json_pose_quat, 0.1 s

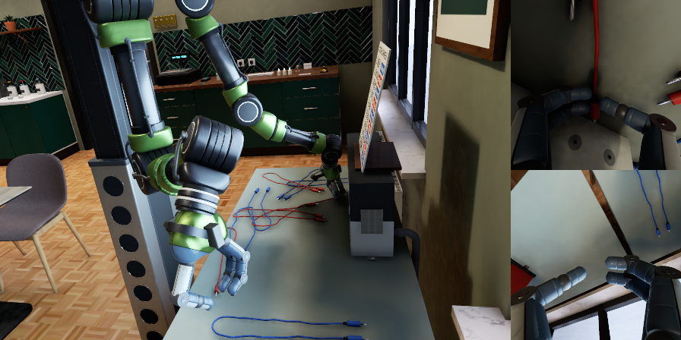R 320 -537 297, 15 -6 -99, 47 88 2, 24, tips 0 -21 129, 12 20 130, -12 20 131. L 473 400 0, 17 -8 -98, -38 91 -14, 10, tips 0 13 127, 12 -13 130, -12 -14 130. Base. Camera 512 -962 679, -24 90 -36, 97 21 -11
{"right": {"position": [0.320, -0.537, 0.297], "rotation": [0.079, 0.241, 0.967, -0.009], "gripper": 0.024, "thumb": [0.000, -0.021, 0.129], "index": [0.012, 0.020, 0.130], "middle": [-0.012, 0.020, 0.131]}, "left": {"position": [0.473, 0.400, 0.000], "rotation": [0.076, -0.202, 0.975, -0.057], "gripper": 0.010, "thumb": [0.000, 0.013, 0.127], "index": [0.012, -0.013, 0.130], "middle": [-0.012, -0.014, 0.130]}, "base": [0.000, 0.000, 0.000]}

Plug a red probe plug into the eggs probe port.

{"right": {"gripper": 0.025, "thumb": [0.000, -0.021, 0.130], "index": [0.012, 0.020, 0.131]}, "left": {"position": [0.473, 0.400, -0.002], "rotation": [0.075, -0.201, 0.975, -0.058], "gripper": 0.025, "thumb": [0.000, 0.023, 0.130], "index": [0.012, -0.020, 0.130], "middle": [-0.012, -0.021, 0.130]}}
